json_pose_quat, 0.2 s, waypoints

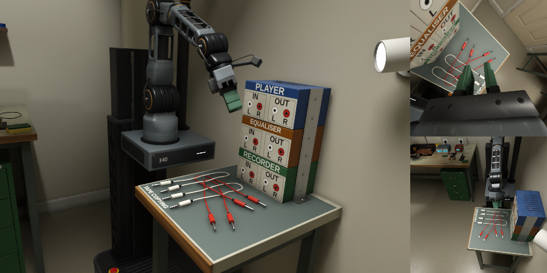R 477 16 286, 52 10 -85, 69 -63 35, 23. Base. Camera 1090 -531 431, -77 57 -28, 58 81 6
{"arm": {"position": [0.477, 0.016, 0.286], "rotation": [0.072, 0.864, 0.423, 0.263], "gripper": 0.023}, "base": [0.000, 0.000, 0.000]}

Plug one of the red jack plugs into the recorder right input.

{"arm": {"position": [0.476, 0.014, 0.265], "rotation": [0.023, 0.912, 0.294, 0.284]}}
